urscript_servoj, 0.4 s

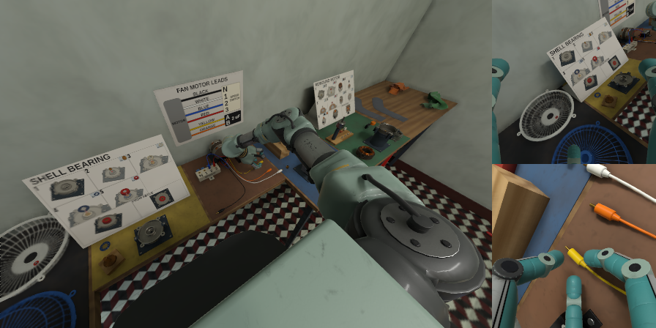R joints 79 30 -122 66 93 -96 -12, 563 -427 42, 2 -66 -75, -2 75 -66, 27, tips 0 -21 146, 19 10 147, -19 11 146. L joints -31 45 79 110 -89 101 -152, 283 510 375, 80 -54 -25, -50 -84 21, 142, tips 0 82 147, 71 -41 147, -71 -41 147. Torso joints 443. Base. Head -33 48. Camera 91 -42 675, 57 -37 -74, -54 -84 0
servoj([1.3826, 0.5268, -2.1332, 1.1545, 1.6151, -1.6834, -0.2029]) # right
rq_move(207) # right
set_thumb([0.000, -0.021, 0.146]) # right
set_index([0.019, 0.010, 0.147]) # right
set_middle([-0.019, 0.011, 0.146]) # right
servoj([-0.5492, 0.7933, 1.3764, 1.9179, -1.5590, 1.7564, -2.6607]) # left
rq_move(0) # left
set_thumb([0.000, 0.082, 0.147]) # left
set_index([0.071, -0.041, 0.147]) # left
set_middle([-0.071, -0.041, 0.147]) # left
set_torso([0.443])
set_base([0.000, 0.000, 0.0000])
set_head([-0.5722, 0.8291])

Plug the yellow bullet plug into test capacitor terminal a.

servoj([1.3572, 0.5244, -2.1254, 1.1007, 1.5851, -1.6445, -0.2538]) # right
rq_move(208) # right
set_thumb([0.000, -0.021, 0.147]) # right
set_index([0.018, 0.010, 0.146]) # right
set_middle([-0.018, 0.010, 0.146]) # right
set_base([0.000, 0.000, 0.0001])
set_head([-0.5703, 0.8287])
